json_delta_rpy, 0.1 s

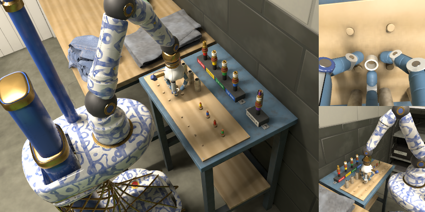R 393 117 15, 0 0 -100, 57 82 0, 30, tips 0 -23 147, 20 11 147, -20 12 146. Base. Camera 1 -877 1101, 19 65 -74, 89 -43 -14

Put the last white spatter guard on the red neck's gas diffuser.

{"arm": {"grip": 0.14}}
